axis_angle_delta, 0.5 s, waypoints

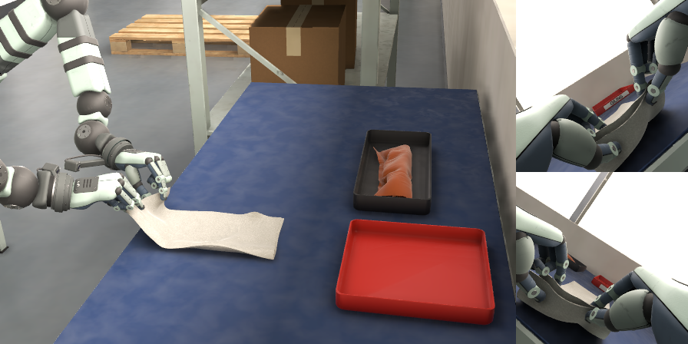R 555 -14 58, 51 42 -75, 80 7 59, 0, tips 12 32 105, 15 42 105, 5 38 53, -8 36 47. L 562 56 40, 51 -41 -75, -81 7 -59, 6, tips 13 -26 104, 13 -53 105, 5 -37 62, -8 -34 55. Base. Camera 1026 -944 606, -24 87 -43, 97 24 -4

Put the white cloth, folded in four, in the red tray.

right thumb: 0.3 2.2 -0.9; index: 0.3 -2.0 -1.0; middle: 0.0 0.0 0.0; ring: 0.0 -0.1 0.0
left position: 0.0 0.0 0.0; gripper: 0.0; thumb: 0.0 -0.7 0.0; index: 0.0 0.5 0.0; middle: 0.0 0.0 0.0; ring: 0.0 0.0 -0.1
base: 0.0 0.0 0.0
